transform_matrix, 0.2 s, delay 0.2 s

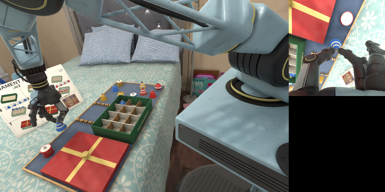R 730 410 141, 5 5 -100, 74 67 7, 7, tips 0 -17 175, 30 95 176, 0 13 178, -30 96 175. Base. Camera 9 462 570, 64 -55 -54, -70 -70 -12
matrix: -0.674 0.737 0.053 0.730 0.739 0.672 0.050 0.410 0.001 0.073 -0.997 0.141; gripper: 0.007; thumb: 0.000 -0.017 0.175; index: 0.030 0.095 0.176; middle: 0.000 0.013 0.178; ring: -0.030 0.096 0.175
base: 0.000 0.000 0.000

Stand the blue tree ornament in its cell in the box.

matrix: -0.847 0.531 0.030 0.710 0.532 0.844 0.063 0.328 0.008 0.070 -0.998 0.161; gripper: 0.000; thumb: 0.000 -0.013 0.175; index: 0.030 0.102 0.173; middle: 0.000 0.007 0.176; ring: -0.030 0.101 0.172
